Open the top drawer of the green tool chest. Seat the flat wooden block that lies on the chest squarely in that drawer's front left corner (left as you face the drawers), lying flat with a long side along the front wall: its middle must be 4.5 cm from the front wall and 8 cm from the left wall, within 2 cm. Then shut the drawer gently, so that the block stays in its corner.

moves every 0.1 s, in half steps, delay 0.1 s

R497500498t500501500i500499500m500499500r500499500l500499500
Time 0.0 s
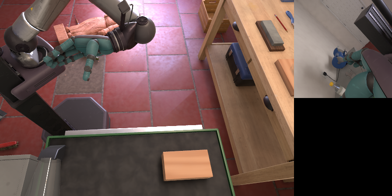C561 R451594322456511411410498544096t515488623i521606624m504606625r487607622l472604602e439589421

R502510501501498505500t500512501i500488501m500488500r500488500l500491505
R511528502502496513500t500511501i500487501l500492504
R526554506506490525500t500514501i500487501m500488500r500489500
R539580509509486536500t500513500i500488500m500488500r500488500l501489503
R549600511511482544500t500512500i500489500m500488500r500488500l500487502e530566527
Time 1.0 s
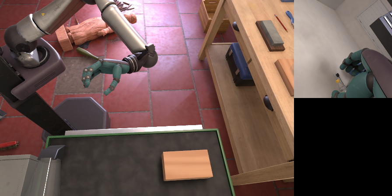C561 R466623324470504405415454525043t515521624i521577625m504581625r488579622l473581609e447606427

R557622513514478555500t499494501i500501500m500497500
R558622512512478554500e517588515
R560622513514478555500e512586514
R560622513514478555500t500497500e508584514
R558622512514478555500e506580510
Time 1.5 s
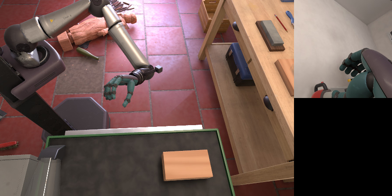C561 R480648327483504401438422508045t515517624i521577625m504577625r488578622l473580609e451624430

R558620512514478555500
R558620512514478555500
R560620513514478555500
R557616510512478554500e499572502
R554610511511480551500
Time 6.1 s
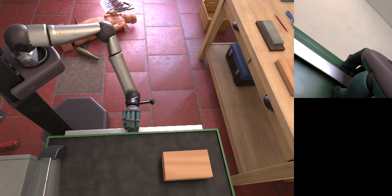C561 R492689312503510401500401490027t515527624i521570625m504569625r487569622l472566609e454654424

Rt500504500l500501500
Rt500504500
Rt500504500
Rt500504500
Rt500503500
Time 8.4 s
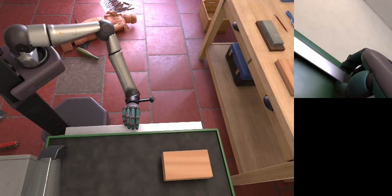C561 R492689317503510401501400490014t516539623i521568625m505568625r488568622l473567609e452654427

R496496593511500497500
R495496597513500498500
R495496602513500498500
R497496603513500498500
R497496603512500500500
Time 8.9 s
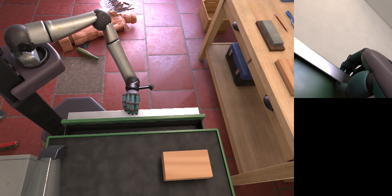C561 R491689335503514401501401486015t516538623i521567625m505568624r488568621l473566609e448647438

R497496603513498498500e467456552
R497496603513498498500e462458552
R498496601513498498500
R499496588512500500500
R500498570510500499500i499480493r500495499l500499500
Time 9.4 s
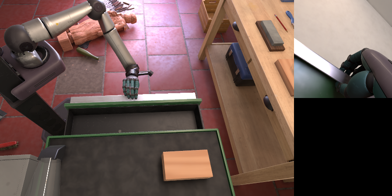C561 R490689355503520402501402480016t516536623i521567625m504568624r488567621l473565609e441640448

R501498545
hold
R503498511507498500500
hold
hold
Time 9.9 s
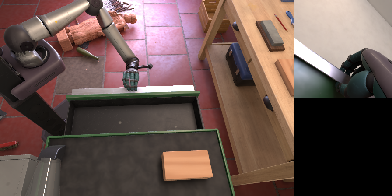C561 R490689364502521402501402479016t516536624i521567625m504568624r487567621l473565609e439638451

hold
Rt501520492i500490497m500495498r500497499
Rt500499500i500499500m500499500r500499500
Rt500498500i500502500m500502500r500502500l500502500
Rt500497499i500504500m500504500r500505500l500505500
Rt500487500i500509500m500509500r500507500l500511500
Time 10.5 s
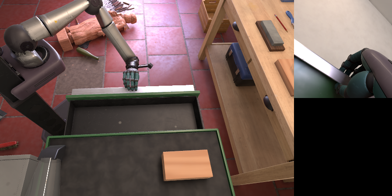C561 R490689364503523403501403477022t515533624i521569625m504570624r487569621l473566609e438637451

Rt500485500i500510500m500510500r500508500
Rt500488501i500505501m500504501r500503500
Rt500496501i500498501m500498501l500502500
hold
Rt500501500m500497500
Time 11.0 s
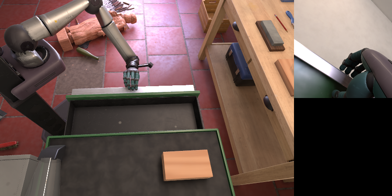C561 R490689364503524403501403476043t515519625i521576626m504576625r487575621l473576609e438636451

hold
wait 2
R498496520503500499500t500494500i500505500m500506500r500505500l500505500
R497490540509500501500t500482500i500517500m500518500r500517500l500517499
R497472556516500500500t500473499i500528499m500525501r501523501l499525494
R497450556525500501500t500475498m500525500r500525500l500521493
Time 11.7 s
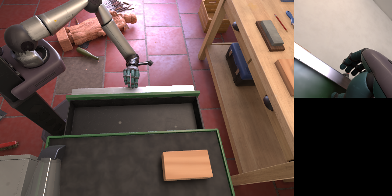C561 R490688368503527404501404473062t515509625i521586626m504586626r487586622l472589609e437634452

R497414536535500500500t500484498l500510495e460364504
R500384507544500501500i500505499r500508499l500505497e453326481
R512368468550496497500e453312453
R526372434552492494500e458320426
R542390399551488489500e471348408
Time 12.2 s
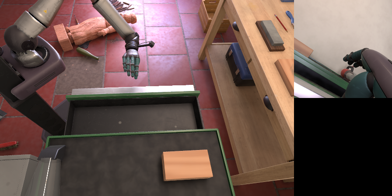C561 R492670372505552415501415448096t515487623i521606624m504606625r487606622l472604602e430606451

R555410377549484485500e482378398
R562424365547482484500e489402393
R563430359546482481500e494418389
R564436357545482480500e500432386
R565442355543484479500e507446383
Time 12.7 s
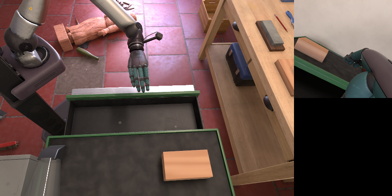C561 R504653347519577439500438422096t515487623i521606624m504606625r488607622l472604602e426580431

R565454355542486481500e514464378
R565466355541488482500e521478371
R565478355539490486500e527494365
R564486357538492488500
R562498360536494487500
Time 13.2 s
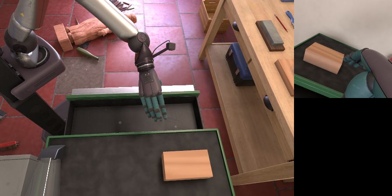C561 R518646319533588466502464407096t515487623i521606624m504606625r488607622l472604602e428573405

R561506362535496488500
R560514364535496488500e521548331
R559518365534498490500e514566317
R557520369534498490500e507588313
R551518375531498491500e507612325
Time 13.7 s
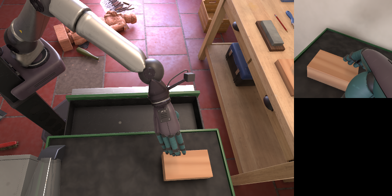C561 R531648292540591489503487401096t515487623i521606624m504606625r488607622l472604602e433579372

R538514393527500490500e509618361
R524512417521500492500e512608398
R512508449
hold
R500502493
